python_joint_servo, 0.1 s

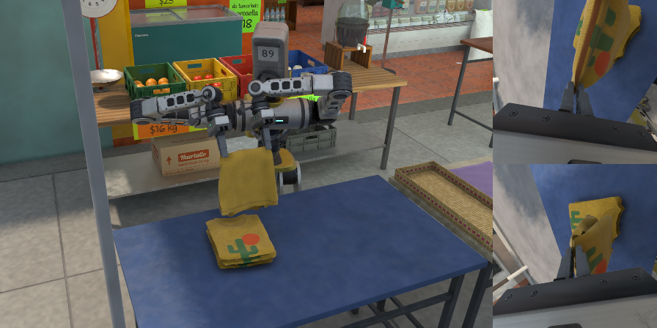R joints 127 71 -88 133 98 -85 -40, 374 -223 323, 56 15 -81, -79 -21 -58, 6. L joints 131 -2 -86 105 -83 98 29, 333 -66 323, 59 11 -80, -78 -20 -60, 6. Torso joints 348. Base. Camera 1830 -373 1091, -87 14 -48, 14 99 2
right.servo_j([2.220, 1.245, -1.527, 2.323, 1.710, -1.492, -0.702])
right.gripper.move(0.006)
left.servo_j([2.289, -0.032, -1.502, 1.834, -1.440, 1.713, 0.509])
left.gripper.move(0.006)
torso.move(0.348)
base.move(0.000, 0.000, 0.000)

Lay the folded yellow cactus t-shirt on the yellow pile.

right.servo_j([2.220, 1.244, -1.527, 2.323, 1.709, -1.492, -0.701])
base.move(0.001, 0.000, -0.025)
